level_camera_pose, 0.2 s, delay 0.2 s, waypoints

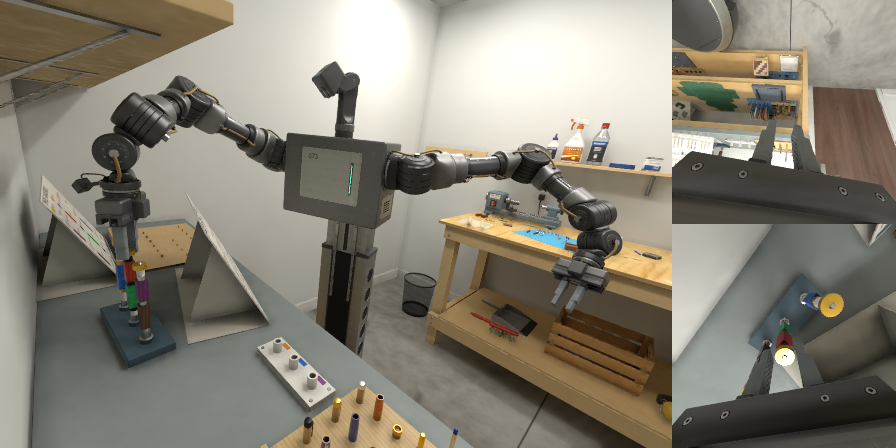R -425 276 611, 0 100 0, -16 0 99, 32. L 635 367 708, -55 74 -38, 51 -7 -86, 22. Base. Camera 1341, 3 28 96, 100 -9 0
R394569403500600500484500599032 L659592427445574462551493414022 B500500500

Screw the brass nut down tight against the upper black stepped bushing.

R394569403500600500410500544032 L659591427
